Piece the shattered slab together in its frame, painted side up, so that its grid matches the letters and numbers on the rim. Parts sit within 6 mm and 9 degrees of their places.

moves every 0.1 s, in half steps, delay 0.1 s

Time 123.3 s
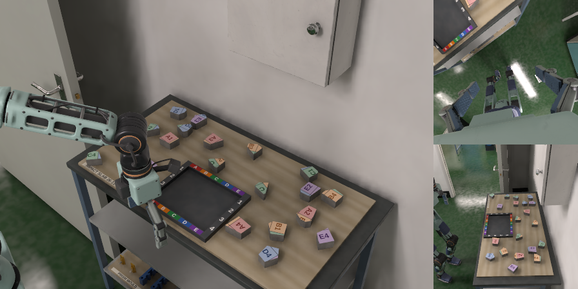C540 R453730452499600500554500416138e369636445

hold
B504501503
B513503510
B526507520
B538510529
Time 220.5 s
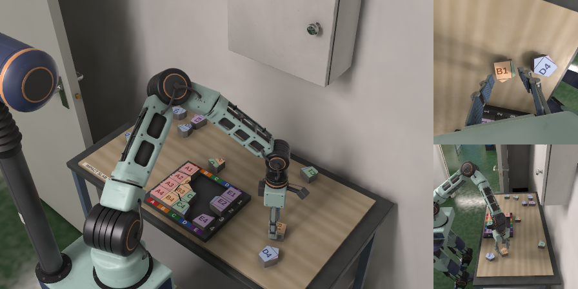C540 R536800510500600500482500402066e468675513

hold
R500500500
hold
hold
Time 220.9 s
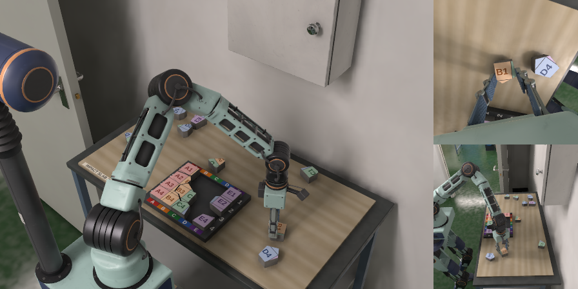C540 R536801510500600500482500402051e468675513

R500490500500500500492
R500476500
R498454501500498500500e480480494
R491438508500494500500e468472492
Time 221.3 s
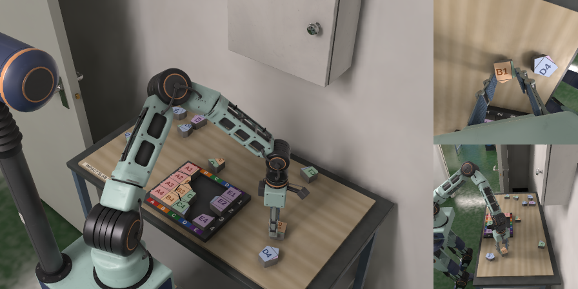C540 R536797510500600500483500402051e466673512

R469448530500482500500
R443472552500470500500
R423490572500456500500
R410496585500448500500e435482502
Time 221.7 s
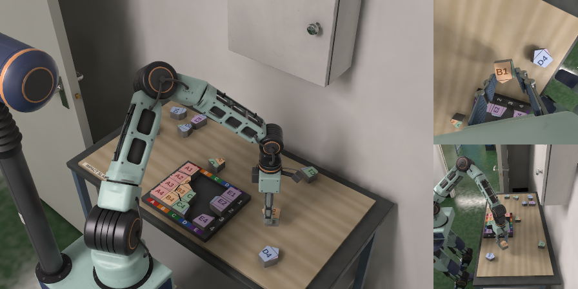C540 R527788518500600500500500400051e455666510

R405498588500446500500e433486503
R402500588500444500500e441488501
R403500589501444502500e447492499
R403500589501444502500
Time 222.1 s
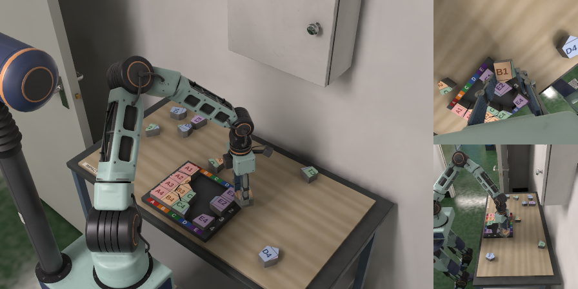C540 R506788537500600500541500409051e441664511

R401498591501444502500
R405498588503446501500
R416502576502452499500e462508508
R430506565502460499500e469514511
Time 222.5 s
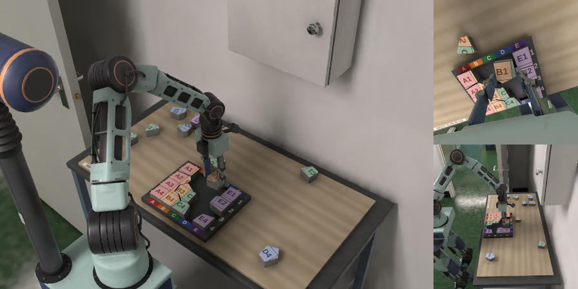C540 R485788557500600500575500433051e431665512

R453506545501474502500
R476504523501486502500
hold
R500498500
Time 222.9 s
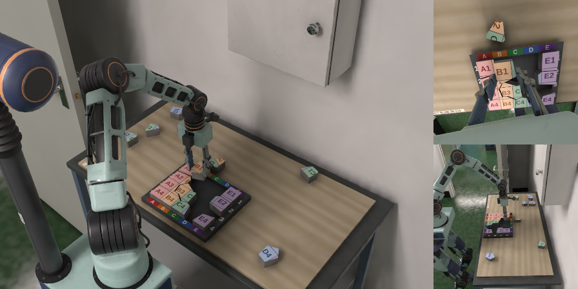C540 R476790565500600501585501448051e429666513

R500498500
hold
hold
R500502500
R500508500
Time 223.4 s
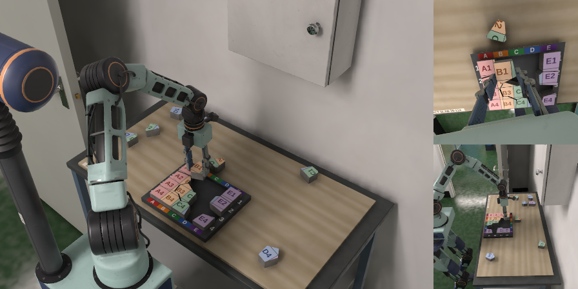C540 R476790565500600501585501447051e429666513

R502514499498500501500
R503520498501500504500
R505522497507500510500
R506522498512500514500
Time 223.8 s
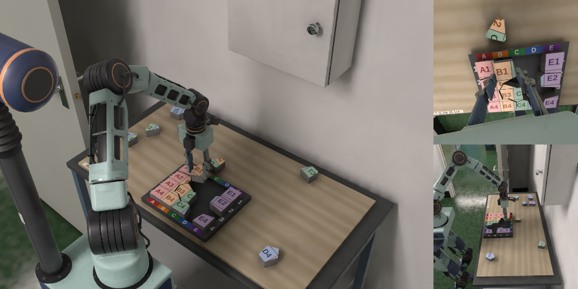C540 R477794564496600502585505448051e433668515

R504520502509500513500
R502520503507500510500
R501514504
R501508502501500502510
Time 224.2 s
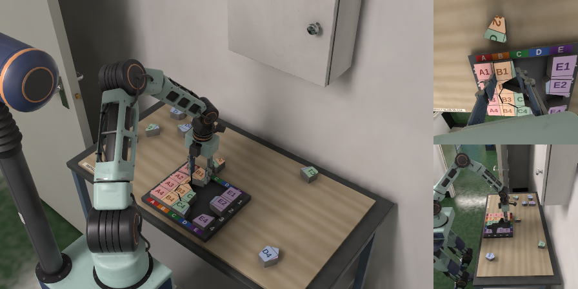C540 R478798565488599507584514448051e440669515

R501502502500500500508
R500502500
hold
R497500499
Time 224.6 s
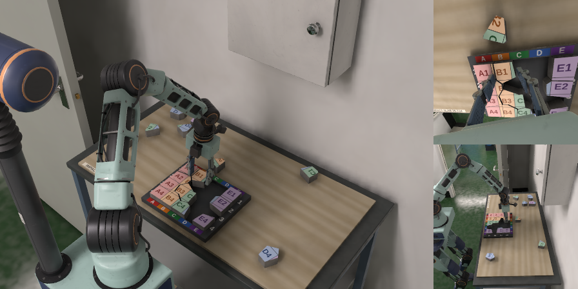C540 R478799565488599507584514448059e440669516

R494500502
R492498505
R492498505
R493498504
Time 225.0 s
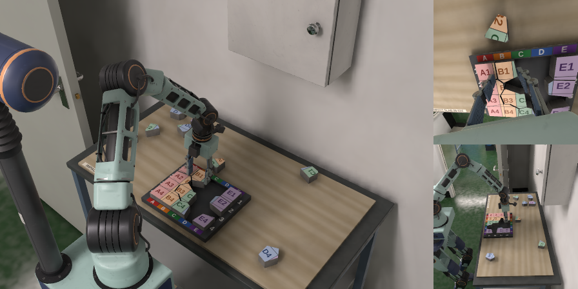C540 R476799566488599507584514448059e439669515

R497500502
hold
hold
R500484500
R504470495500504500500
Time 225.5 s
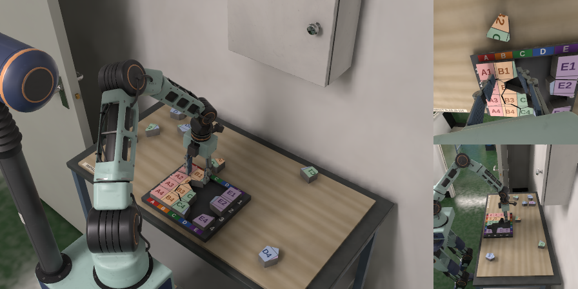C540 R476798566488599507584514448059e439668515

R515474476499518498500e490480485
R532488453499534498518e495482484
R548496431499550498500e504480481
R562498409496564498500
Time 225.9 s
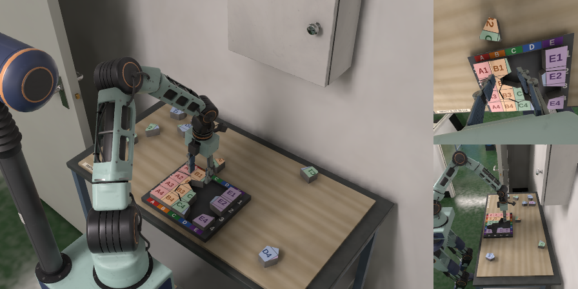C540 R481794559491599509573513433061e438664511

R567500401496570498500
R569502400494570499500
R567502401494570499500e514496496
R567502401494572499500
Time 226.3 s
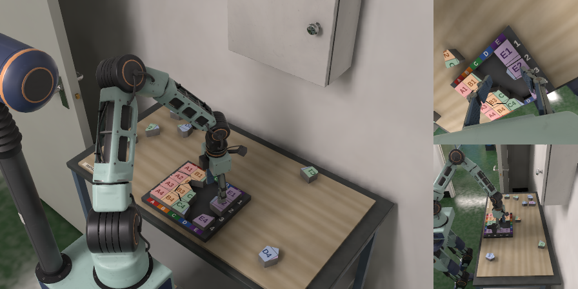C540 R495794538496600509530510405077e442660507

R567500401493572500500
R570500402493570500500
R569502400493570500500e533516510
R568502403494570502500e538522514
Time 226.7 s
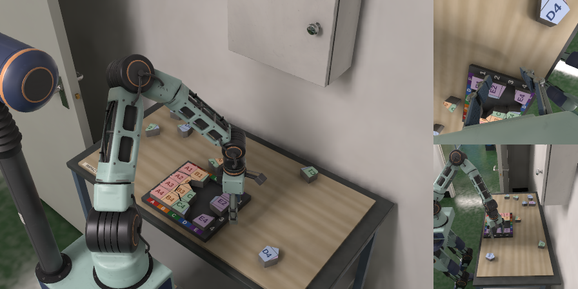C540 R510794516501600506475506403077e449662508

R568502403494570502500e546526513
R568500403494570502500e554528510
R560500413497562502500e555528507
R552500426497552502500e551528505
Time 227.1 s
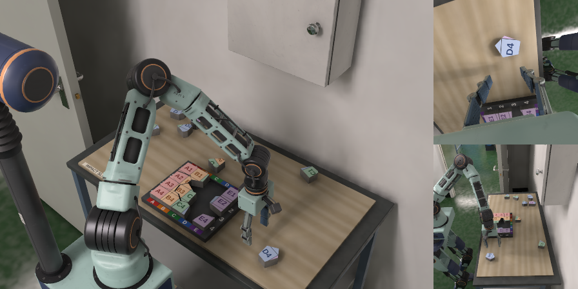C540 R525794495501600501429501429077e461668510

R533502452498534501500e534520501
R516500477500518500500
R506500491
hold
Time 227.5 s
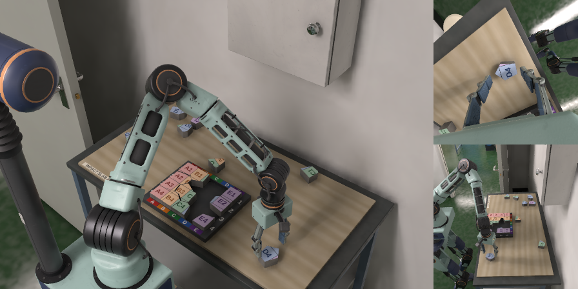C540 R531794486500600501415500447077e466671510

hold
hold
hold
R498510501
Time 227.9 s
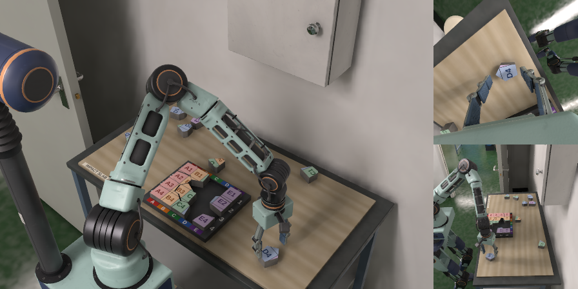C540 R531794486500600501415500447077e466671510

R498522501
R498530501
R498532501
R500524500
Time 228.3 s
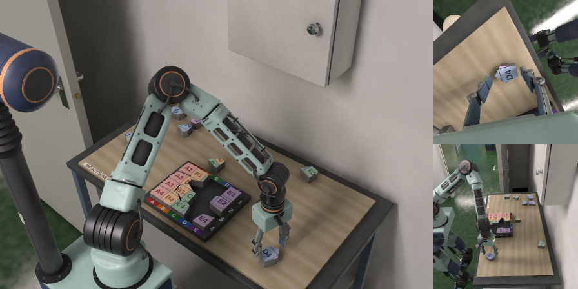C540 R531799486500600501415500447077e469673511

R500516500500500500480
R500508500
R500504500
hold
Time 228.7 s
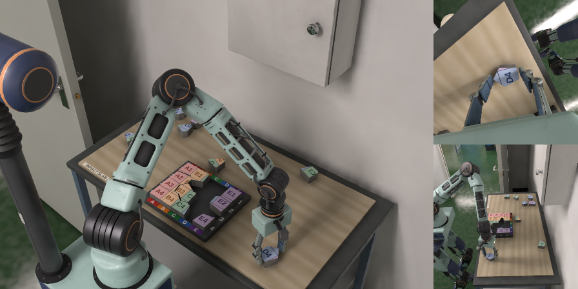C540 R531802486500600500415500447063e470675511

hold
hold
R500492500500500500493
R498478501500500500504
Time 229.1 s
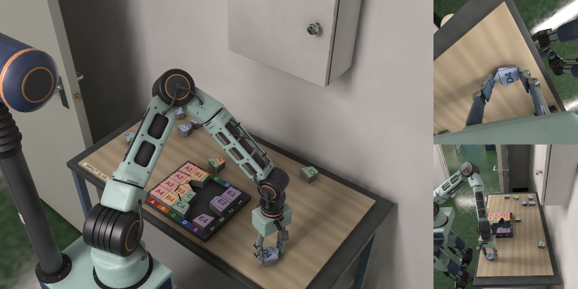C540 R531802486500600500415500447062e470674511

R497454502
R491438508500498500500e459470496
R469450525500494500500
R445470543498490501500
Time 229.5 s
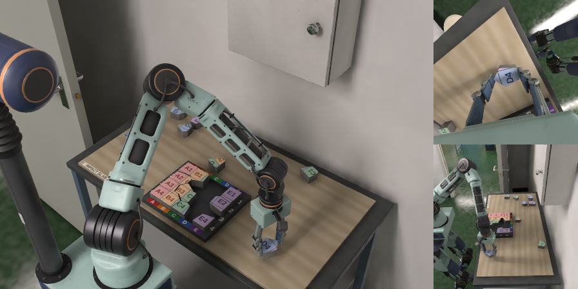C540 R528791489500600501417501445062e461668510

R426488555498488501500
R416496565500488500500
R411500568500486500500e415482498
R409500566501484502500e417486497
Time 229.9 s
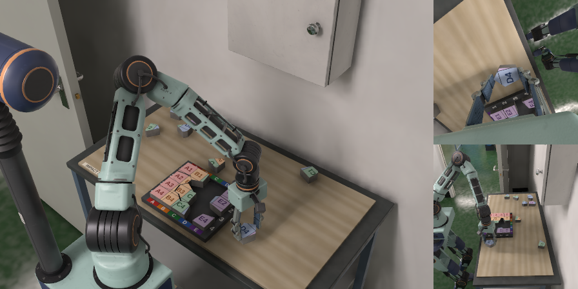C540 R510790502501600500422500437062e443663510

R409500566501486502500
R411498568501486502500
R412498567501486502500
R414500566501486502500e432498487
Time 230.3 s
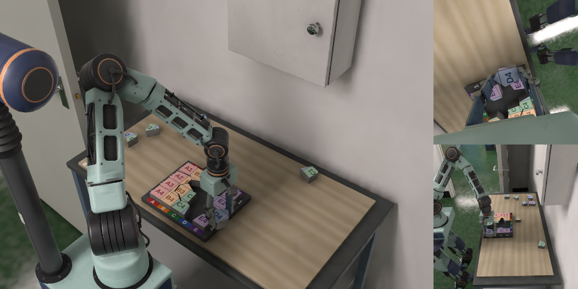C540 R490790517500600500430500429062e426660507

R421504559501488502500e440504492
R434506548501490502500
R457504533501492502500
R480502518
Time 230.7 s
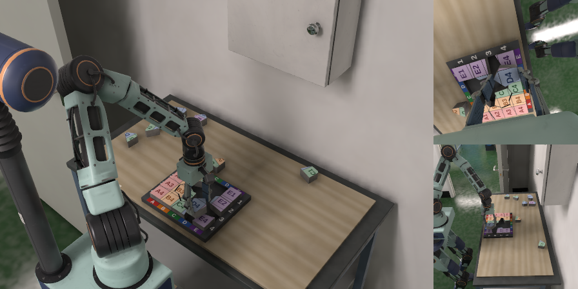C540 R476791527500600500436500423062e415661505

R494502506
hold
hold
hold
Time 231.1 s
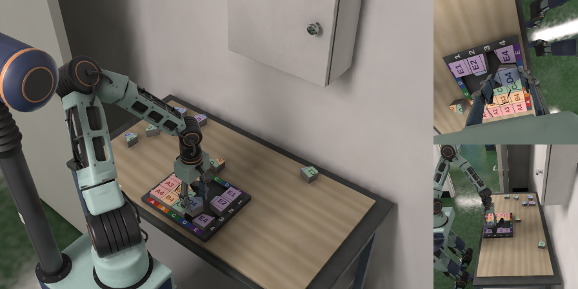C540 R475791528500600501436500423062e415661505

R498502501
R498508501498500501500
R500516500
R500520500
R499524498
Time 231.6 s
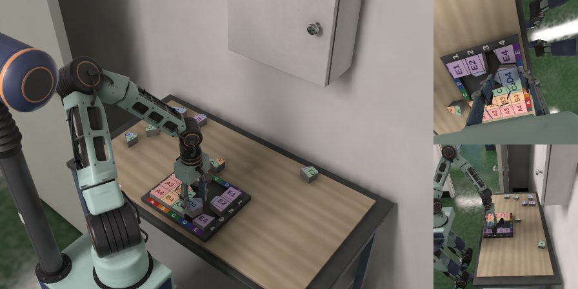C540 R475794528499600500436499423062e416663508

R498526497
R498524497
R498522494
R497514495
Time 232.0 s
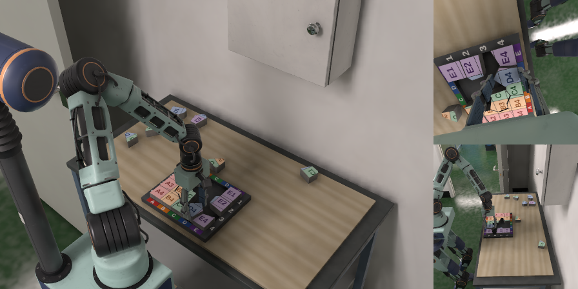C540 R475799527499600500436499423062e418666511

R499508498500500500510
R499502498500500500506
hold
hold
